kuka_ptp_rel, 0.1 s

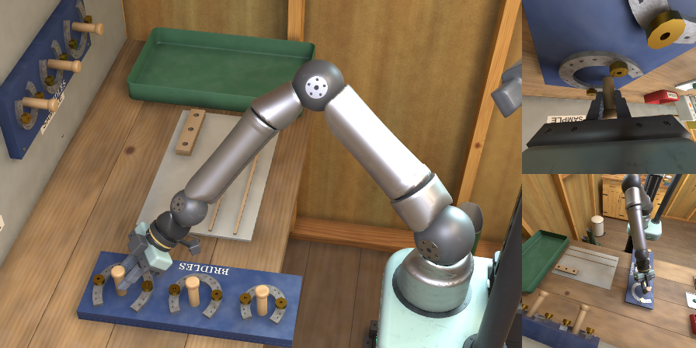R joints 31 50 44 105 33 -3 -78, 685 103 72, 60 41 -69, -56 83 -1, 20. Torso joints 522. Base. Camera 197 1073 1373, 14 -71 -69, -98 -19 0

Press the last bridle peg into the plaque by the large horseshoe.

PTP_REL {A1 0.03, A2 0.27, A3 0.05, A4 -0.08, A5 -0.15, A6 -0.14, A7 -0.04}
GRIP(0.0)
